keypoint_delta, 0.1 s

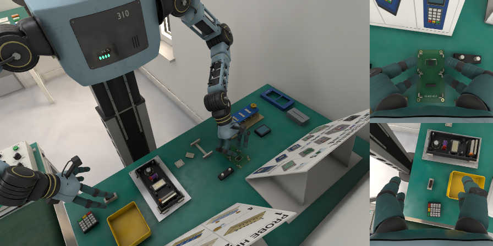R -315 610 316, 37 84 40, 73 0 -69, 112, tips 19 -66 131, 19 66 131, -19 66 131, -19 -66 131. L 163 705 493, 37 82 -43, -75 0 -66, 44, tips 19 30 114, 19 -30 114, -19 -30 114, -19 30 114. Base. Camera 741, -4 73 68, 100 6 0

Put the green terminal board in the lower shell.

R499500499t500500500i500500500m500500500r500500500 L499519500505500503498500497t500500500i500500500m500500500r500501500 B500500500
